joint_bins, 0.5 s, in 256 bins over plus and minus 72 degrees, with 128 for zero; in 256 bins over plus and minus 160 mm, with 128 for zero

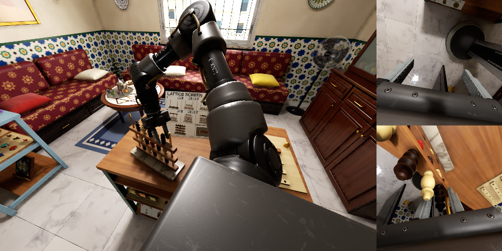R joints -44 136 23 112 -55 37 -16, 399 -404 1001, -32 12 -94, -36 -93 0, 36. L joints 140 8 -122 129 -42 25 130, 376 87 1078, 0 0 -100, -97 -22 0, 110. Torso joints 737. Base. Head -62 40. Camera 91 -75 1443, 36 -68 -64, -88 -47 0

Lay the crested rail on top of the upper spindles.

153 129 120 129 115 143 114 83 128 128 128 128 128 128 128 255 128 128 128 128 128 128
